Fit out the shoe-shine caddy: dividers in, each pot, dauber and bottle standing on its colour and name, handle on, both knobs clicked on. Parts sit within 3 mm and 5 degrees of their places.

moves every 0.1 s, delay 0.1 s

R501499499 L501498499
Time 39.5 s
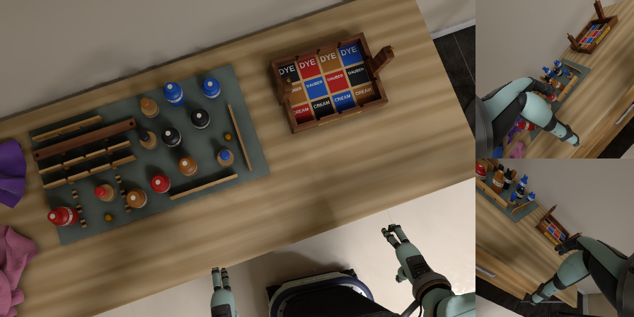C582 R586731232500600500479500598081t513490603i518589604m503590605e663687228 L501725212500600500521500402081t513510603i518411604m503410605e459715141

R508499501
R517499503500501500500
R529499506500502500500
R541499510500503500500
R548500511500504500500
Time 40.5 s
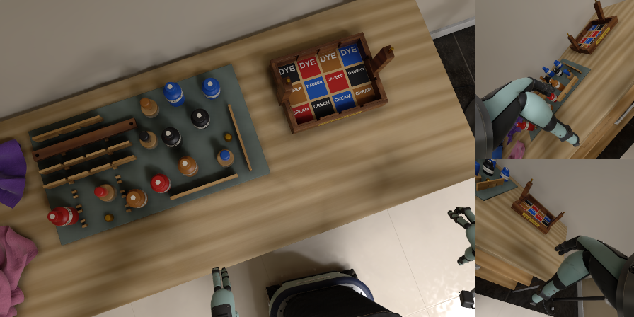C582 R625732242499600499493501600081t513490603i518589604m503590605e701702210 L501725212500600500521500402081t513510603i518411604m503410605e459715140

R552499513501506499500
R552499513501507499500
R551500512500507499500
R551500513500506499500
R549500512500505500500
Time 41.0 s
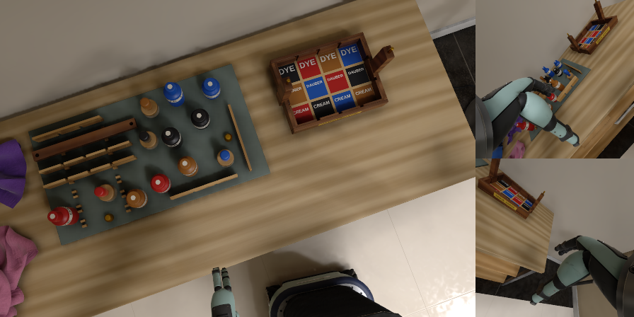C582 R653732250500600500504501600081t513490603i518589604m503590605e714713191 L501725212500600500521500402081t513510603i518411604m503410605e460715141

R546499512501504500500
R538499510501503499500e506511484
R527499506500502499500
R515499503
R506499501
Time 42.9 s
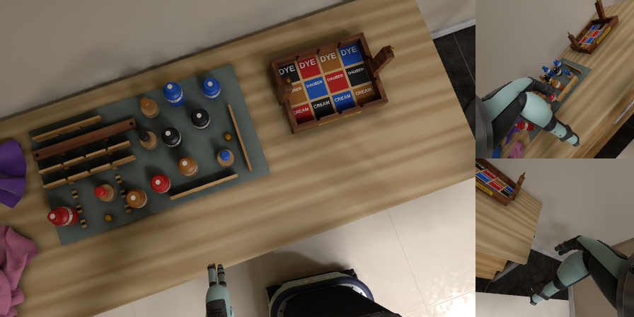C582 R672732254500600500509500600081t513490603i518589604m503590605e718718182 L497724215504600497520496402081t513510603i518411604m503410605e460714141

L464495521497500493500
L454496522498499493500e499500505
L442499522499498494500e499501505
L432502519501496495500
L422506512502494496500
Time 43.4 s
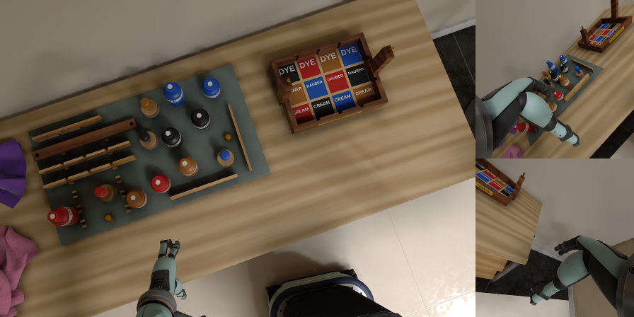C582 R671733255500600500509500600081t513490603i518589604m503590605e718719182 L469724227518598494522490403081t513510603i518411604m503410605e460714143

L414510502503493499500
L410512491503491502500e498502501
L411515481503490505500e501499499
L414514470502489507500e501499499
L422513462501489509500e501500499
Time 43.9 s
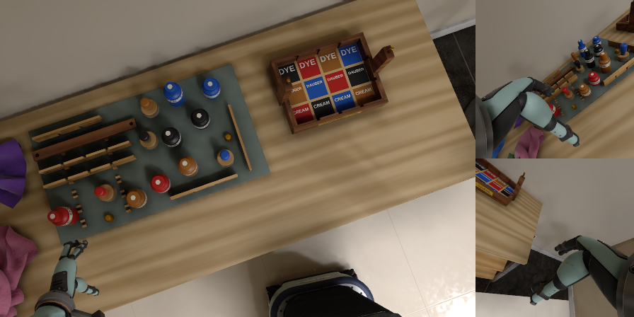C582 R671732254500600500509500600081t513490603i518589604m503590605e718718182 L421731221516599501537495407081t513510603i518411604m503410605e460714143

L432511457500490510500e502497498
L444509457499491510500e500501496
L457507461498492509500e498503496
L471504470498494507500e498502496
L481502477498496505500
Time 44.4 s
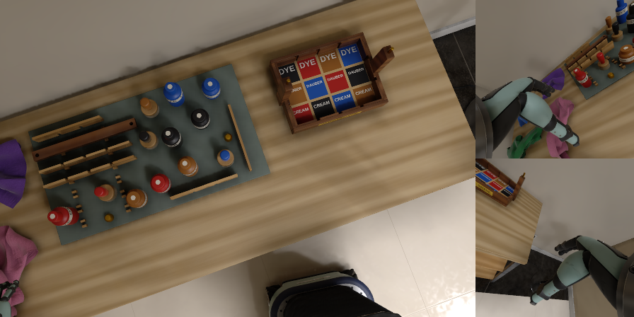C582 R671732254500600500509500600081t513490603i518589604m503590605e718719182 L392737202502600501551500414081t513510603i518411604m503410605e460714141

L493499489
L500499497499499501500
hold
hold
hold
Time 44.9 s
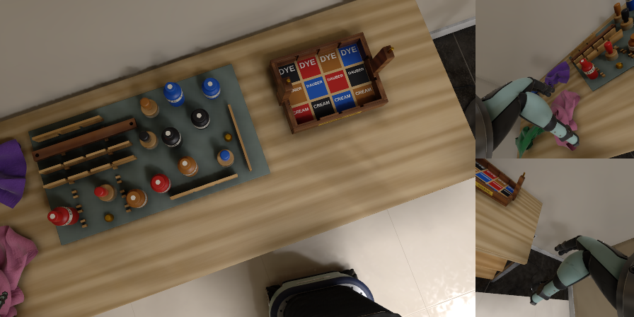C582 R671732254500600500509500600081t513490603i518589604m503590605e718719182 L390737199500600500553500415081t513510603i518411604m503410605e460714141

hold
hold
L502497498
hold
L502497498
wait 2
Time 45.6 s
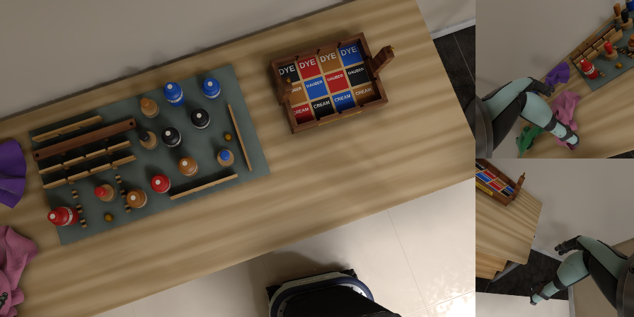C582 R671732254500600500509500600081t513490603i518589604m503590605e718719182 L391736199500600500552500415081t513510603i518411604m503410605e460713140

L501499500
R500500499 L501500500
Re501491498 L501500499e499494497
R501500500e501484494 Le500488494
Re502479493 Le500484494
Re502479494 Le499485496
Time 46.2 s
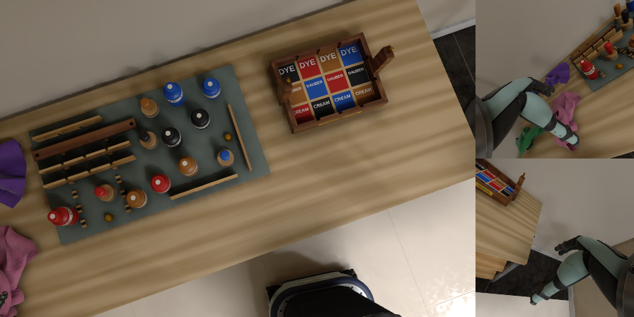C582 R671733255500600500509500600081t513490603i518589604m503590605e718713180 L391737199500600500552500415081t513510603i518411604m503410605e460709138

R501499499e502477494 Le499485496
Re501477495 Le499486496
Re501479496 L501499500e499487497
R501499499e501482497 L501498499e499489498
R501498499e500487498 Le499492499
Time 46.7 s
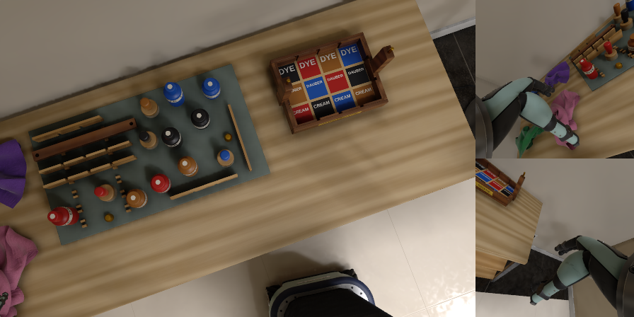C582 R671733254500600499509501600081t513490603i518589604m503590605e719702176 L391737199500600500553500415081t513510603i518411604m503410605e460701135

Re500493500 L501498499
hold
hold
hold
hold
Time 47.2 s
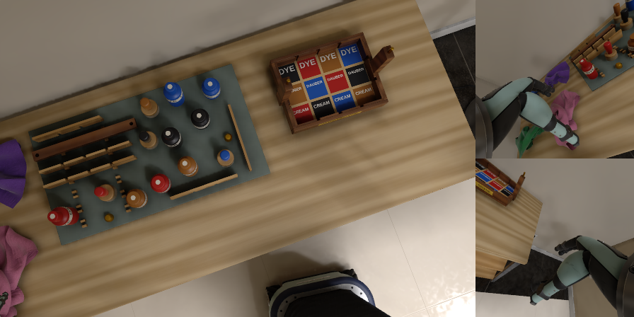C582 R671733255500600500509500600081t513490603i518589604m503590605e719700176 L391737199500600500552500415081t513510603i518411604m503410605e460699135

R501498498
B503500498
B513499490
B527497479
B541495470
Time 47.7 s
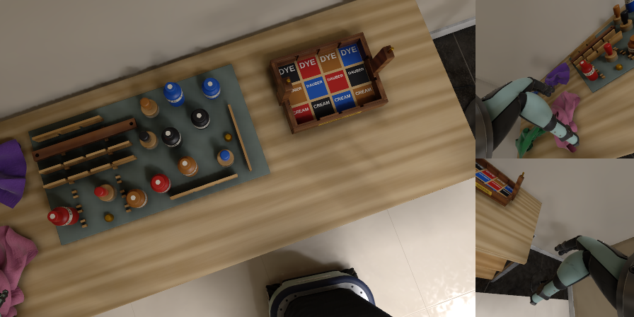C582 R673732255500600500511500599081t513490603i518589604m503590605e720700178 L392736205500600501551501414081t513510603i518411604m503410605e459700146

L502500508 B550494463
B555493459
B555493458
B550493462
B541495469
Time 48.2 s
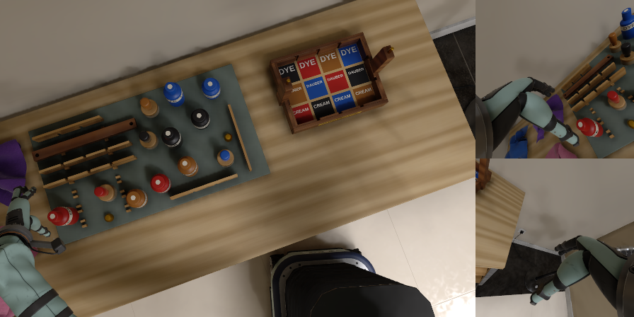C582 R689733273500600499526501597081t513490603i518589604m503590605e724700187 L404737265500600499537499407081t513510603i518411604m503410605e462699194

B528497479
B513498490
hold
hold
hold
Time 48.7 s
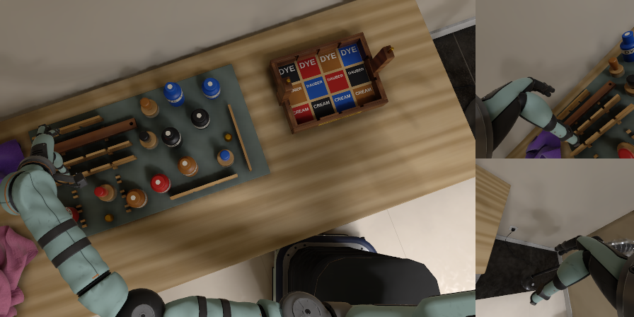C582 R696732276500600500531500595081t513490603i518589604m503590605e726701189 L410736283500600500533500405081t513510603i518411604m503410605e464699206

hold
hold
hold
hold
hold
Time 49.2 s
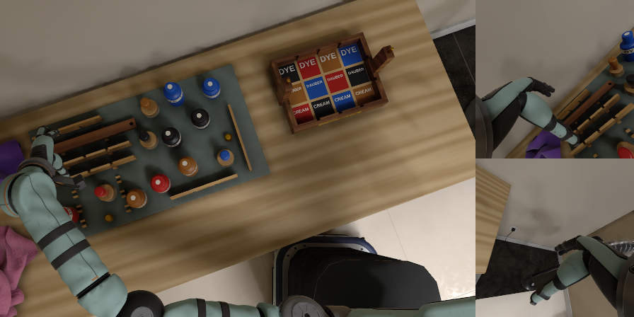C582 R696733277500600499531501595081t513490603i518589604m503590605e726700190 L410737284500600500533500405081t513510603i518411604m503410605e463699206

hold
L502505503t500499500i500501500m500502500
L503514508t500493501i500507501m500507500
L503525510t500489501i500512501m500512500
L503533510t500485501i500514501m500512500
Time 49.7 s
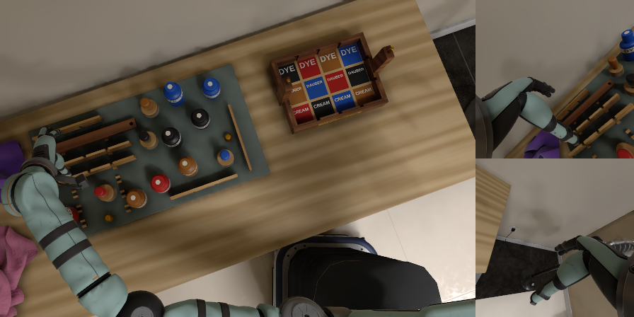C582 R696733277500600500531500595081t513490603i518589604m503590605e726700190 L411741286500600500533500406079t513506604i518416605m504415605e463701208

L503539508t500487500i500512500m500512500
L502542505t500488500i500511500m500512500
L501538503t500488500i500511500m500512500
L501531501t500487500i500512500m500512500
L501522499t500489500i500512500m500512500
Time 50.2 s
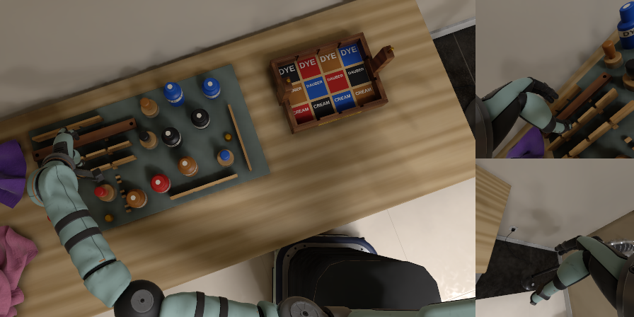C582 R696732277500600500530500595081t513490603i518589604m503590605e726700190 L411763290500600500533500405041t513487605i518435606m504434605e462708211

L501516499t500490500i500506500m500511500
L501517499t500497500i500506500m500505500
L501520499t500496500i500504500m500504500
L501519499t500496499i500505499m500502499
L500515499t501482495i499512496m500507498
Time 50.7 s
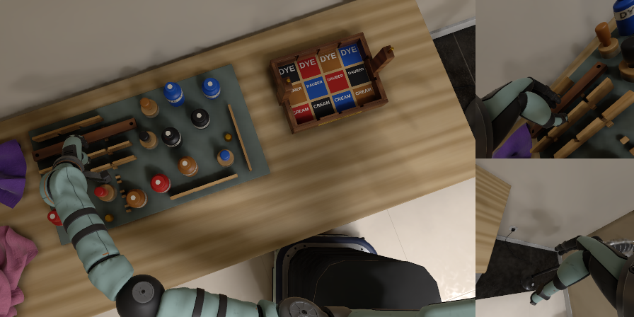C582 R696732277500600500530500595081t513490603i518589604m503590605e726700190 L412775290500600500533500405019t513477605i518446606m504445605e462713213

L500508499t500498499i500502499m500501499
Lt501490497i500506498m500504499
Lt499507502i501494502m500498501
Lm500498501
hold
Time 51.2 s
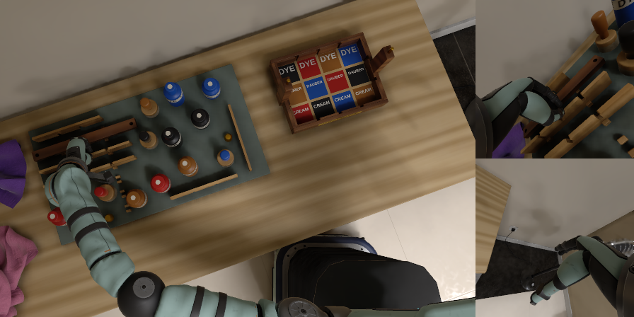C582 R696732277500600500530500595081t513490603i518589604m503590605e726700190 L411779290500600500533500405007t513469603i518451604m504449604e462714213

hold
hold
hold
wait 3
L501505499
L501512499
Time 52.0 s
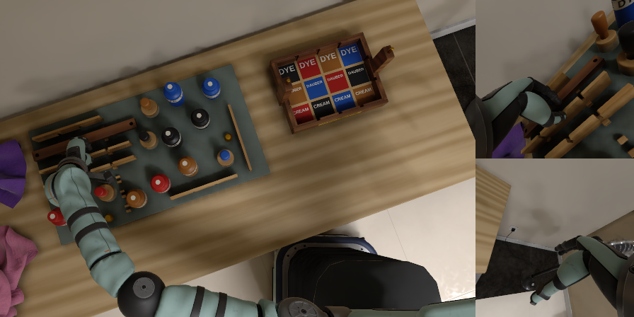C582 R696732277500600500530500595081t513490603i518589604m503590605e726700190 L412780290500600500533500405014t512474604i518447605m504447605e462715213

L501514499
L501513499501500500500
L501507499
hold
hold
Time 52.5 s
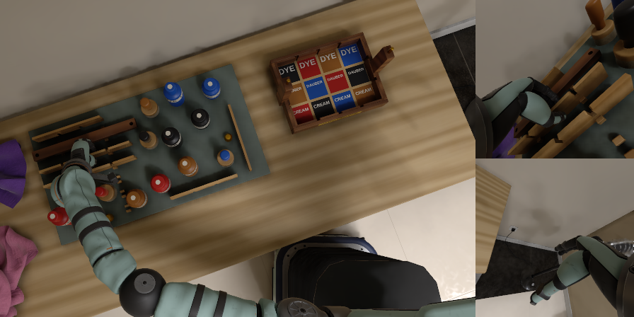C582 R696732277500600500530500595081t513490603i518589604m503590605e726700190 L412786290500600501533501405014t512474604i518447605m504447605e462718214

Lt500497500i500503500m500502500
Lt500495500i500505500m500504500
L500498499m500505500
Lt500496500i500505500m500505500
Lt500496500i500505500m500505500
Lt500496500i500506500m500505500
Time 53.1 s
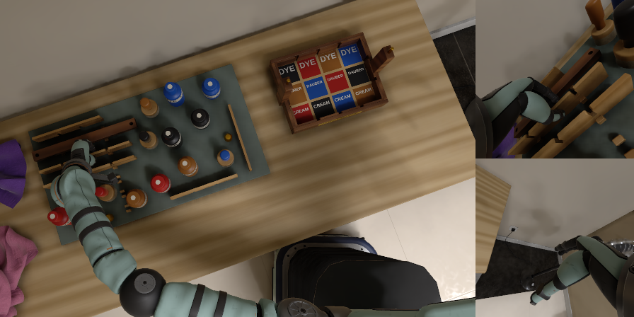C582 R696732277500600500530500595081t513490603i518589604m503590605e726700190 L412786290500600501533501405005t512469604i518452606m504452605e462718214

Lt501499499i500502499m500500499
Lt501494498i499504498m500501499
Lt501489496i499505497m500502498
Lt501488496i499506497
L501496499i499507497m500503498
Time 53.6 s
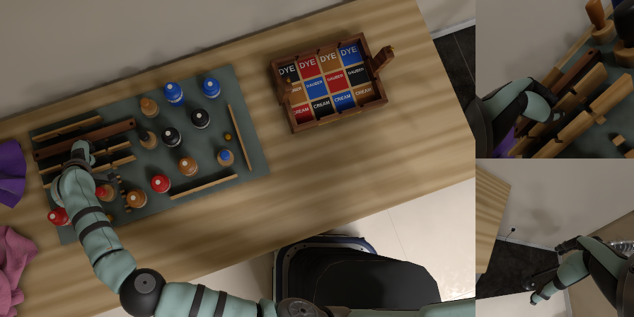C582 R696732277500600500530500595081t513490603i518589604m503590605e726700190 L412786290500600501533501405002t512468604i518454605m503453605e462718214

L501487499
L501478499m500504499
L501475498
L501478498
L500486499
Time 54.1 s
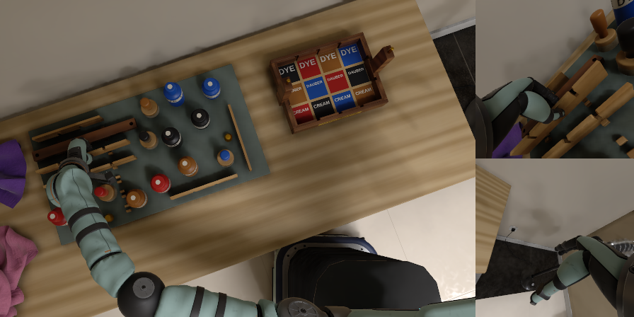C582 R696732277500600500531500595081t513490603i518589604m503590605e726700190 L412777290500600501533501406002t512468604i517454605m503453605e462713212

hold
L501498499
L501498499
L501496499
L501487499
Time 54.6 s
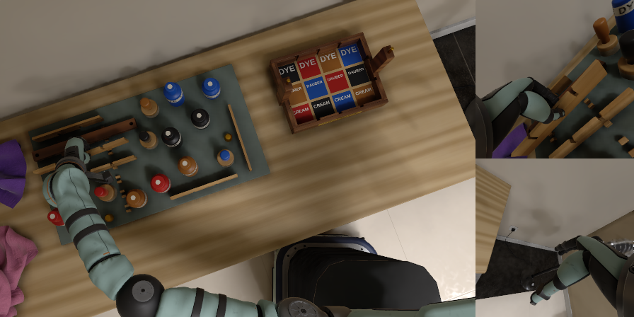C582 R696732277500600500531500595081t513490603i518589604m503590605e726700190 L412776290500600501533501405002t512468604i517454605m503454605e462712212

L501477499
L501474499
L501475499
L501475499
L503473500
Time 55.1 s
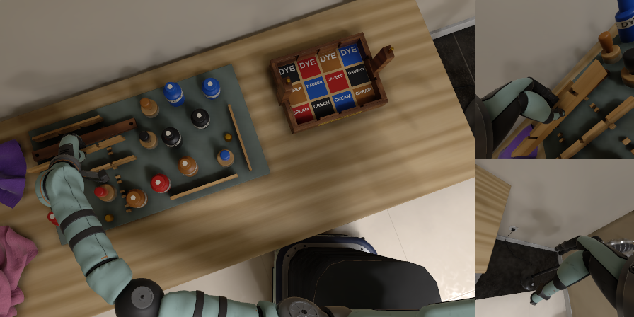C582 R696732277500600500531500595081t513490603i518589604m503590605e726700190 L412764290500600501533501406002t512468604i517454605m503454605e462707210

L508465504
L516458508
L528462515
L537471521
L543484525
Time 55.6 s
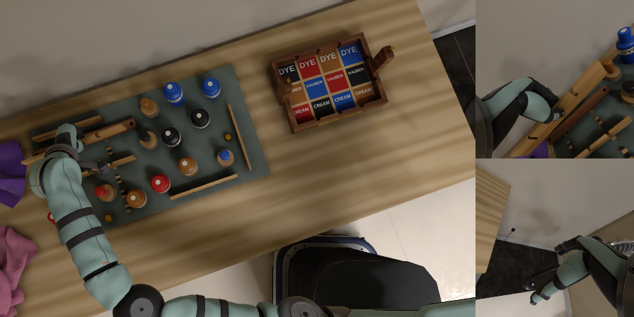C582 R696732277500600500531500595081t513490603i518589604m503590605e726700190 L421746296500600501533501406002t512468604i517454605m503454605e463702209

L546495528500501500500
L547500528e502504514
L546501527e503504517
L547502528t500490497m501504498
L547502528501501500500
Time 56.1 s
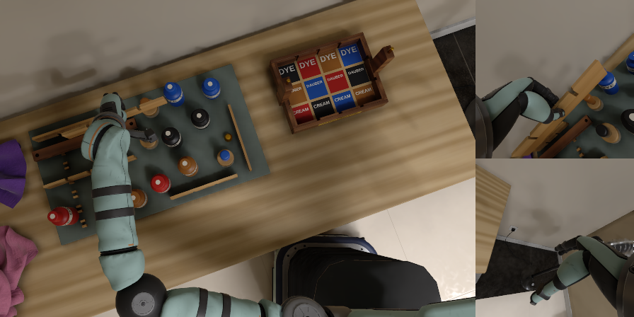C582 R696732277500600500530500595081t513490603i518589604m503590605e726700190 L446745311500600500532500405002t512468604i517454605m503454605e464704217

L547502528
L547502527
L546502527
L546502527
L547502526
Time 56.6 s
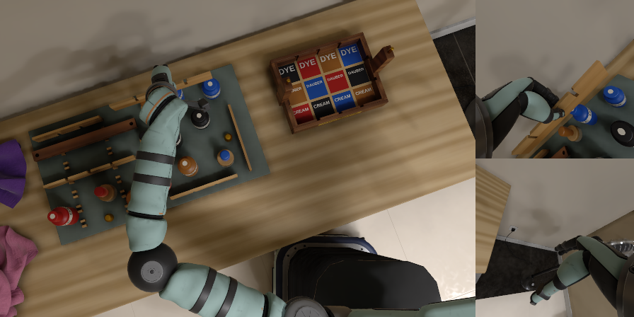C582 R696732277500600500531500595081t513490603i518589604m503590605e726700190 L472747327499600501532501405002t512468604i517454605m504454605e470710233

L548502525501501500500
L549502523
L550502521e524503531
L550502519
L551502517
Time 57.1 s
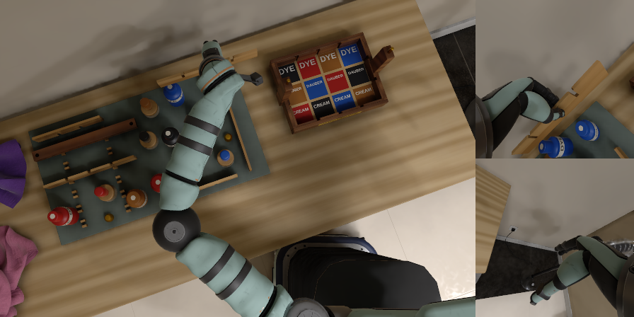C582 R696732277500600500531500595081t513490603i518589604m503590605e726700189 L499749341499600501531502405002t512468604i517454605m504454605e482712249

L552503513500501500500
L553502511
L553502508501501500500
L553502505
L554501501
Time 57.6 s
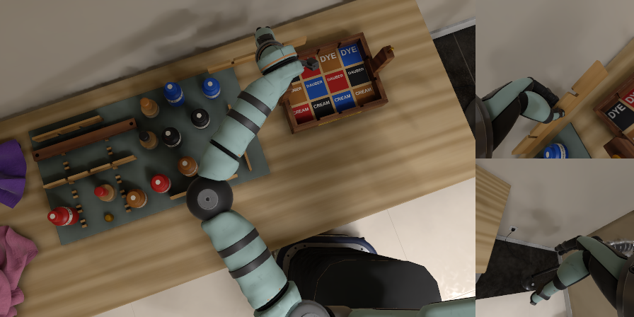C582 R696733277500600500531500595081t513490603i518589604m503590605e726700189 L528751348499600502530502405002t512468604i517454605m504454605e497714262

L554502499
L553502498e535498516
L553503498
L549508498
L542515498500501500500
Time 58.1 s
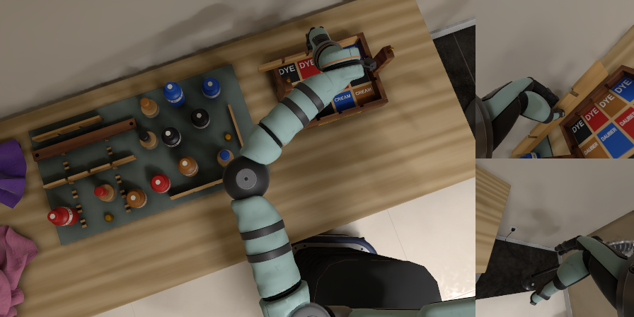C582 R696733277500600500531500595081t513490603i518589604m503590605e726700189 L558754349499600502530502405002t512468604i517454605m504454605e516714270

L529522498
L515527498
L505524498
L500518499
L499517499t501490496i500506498
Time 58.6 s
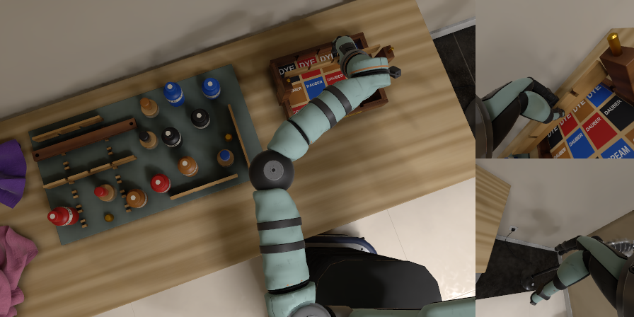C582 R696733277500600500530500595081t513490603i518589604m503590605e726700189 L569767348499600502529502404002t512468604i517454605m504454605e523721272

L499516498
L499509498
L499502499
hold
hold
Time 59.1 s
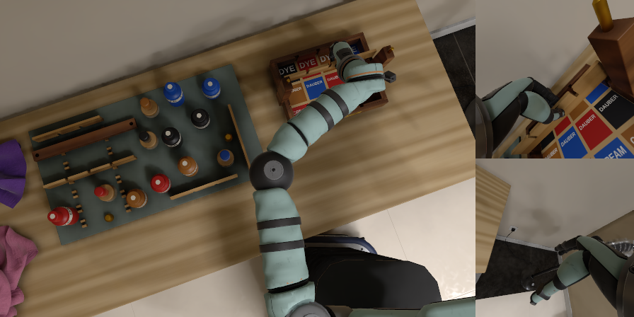C582 R696733277500600500531500595081t513490603i518589604m503590605e726700189 L569773348499600502529502404002t512468604i518454605m504453605e523724272

hold
hold
L498498499
L497498499
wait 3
L499499498502498500500
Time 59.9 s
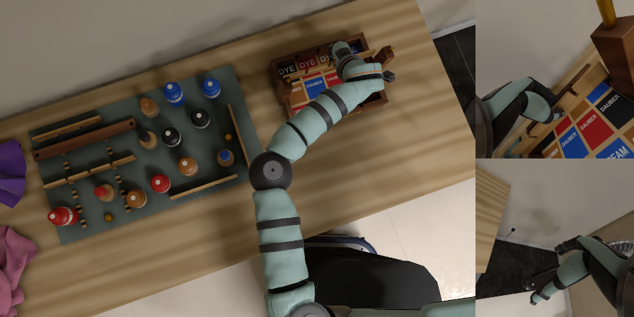C582 R696733277500600500530500595081t513490603i518589604m503590605e726700189 L569773348499600502529502404002t512468604i518454605m504453605e523724272

L499500497503497500500
L499501497
L499502498
L499503499
L499504499
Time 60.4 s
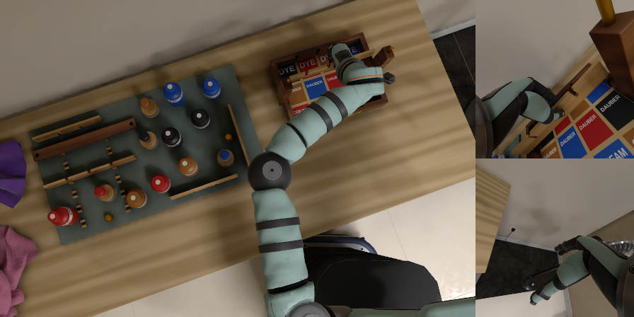C582 R696733277500600500531500595081t513490603i518589604m503590605e726700189 L569774348499600504531504405002t512468604i518454605m504453605e522725272

L499504499
L499503498
L498501498500500501500
L497500498500500502500
L498500499500500502500
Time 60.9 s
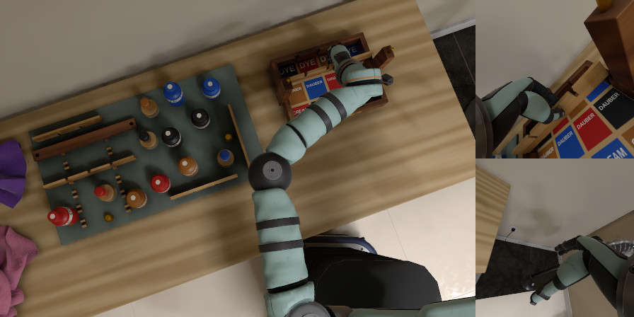C582 R696733277500600500530500595081t513490603i518589604m503590605e726700189 L568776348497600504531505405002t512468604i518454605m504453605e522726271

L499501499500500502500
L499501498499500502500
L500501498
L500501499500500501500
L500501499500500501500
